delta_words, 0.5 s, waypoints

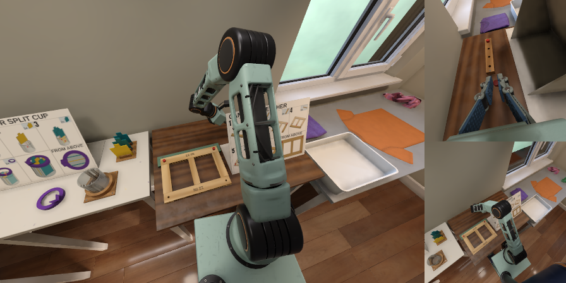R 124 562 596, 68 68 27, 37 0 -93, 14. Base. Camera 643, 0 77 64, 100 0 0

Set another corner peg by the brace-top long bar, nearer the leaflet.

R left 100 near 129 cw 1 close 14 B500500500
